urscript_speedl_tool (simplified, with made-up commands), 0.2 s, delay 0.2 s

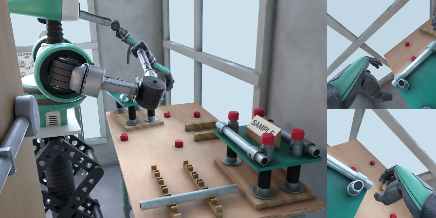R -21 371 1428, 0 100 0, 91 0 41, 37, tips 15 21 125, 21 73 126, 4 73 126, -12 73 122, -28 75 110. L -150 284 1694, 0 100 1, -97 0 -23, 87, tips 15 4 124, 24 -98 125, 6 -98 125, -10 -41 66, -21 -39 59. Base. Camera 566, -1 32 95, 100 3 0

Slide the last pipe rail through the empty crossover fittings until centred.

right: speedl(in_tool([-0.001, 0.001, -0.003, 0.00, 0.00, 0.00]), a=5)
right: rq_move(157)
right: set_thumb([0.000, 0.000, 0.000])
right: set_index([0.000, 0.000, 0.000])
right: set_middle([0.000, 0.000, 0.000])
right: set_ring([0.000, 0.000, 0.000])
right: set_little([0.000, 0.000, 0.000])
left: speedl(in_tool([0.000, 0.000, 0.000, 0.00, 0.00, 0.00]), a=5)
left: rq_move(21)
left: set_thumb([0.000, 0.000, 0.000])
left: set_index([0.000, 0.000, 0.000])
left: set_middle([0.000, 0.000, 0.000])
left: set_ring([0.000, 0.000, 0.000])
left: set_little([0.000, 0.000, 0.000])
set_base([0.000, 0.000, 0.00])
